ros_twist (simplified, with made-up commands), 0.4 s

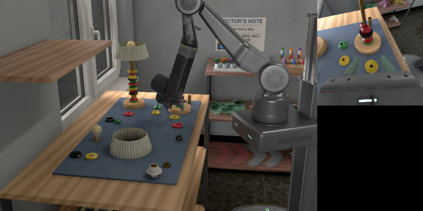R 369 -323 61, -41 -58 -70, -82 57 0, 66. Base. Camera 838 1338 699, -22 -91 -34, -97 24 -2

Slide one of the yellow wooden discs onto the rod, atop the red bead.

twist: {linear: {x: 0.007, y: 0.012, z: -0.013}, angular: {x: 0.00, y: 0.00, z: 0.00}}
gripper: {position: 0.066}
cmd_vel: {linear: {x: 0.000, y: 0.000}, angular: {z: 0.000}}
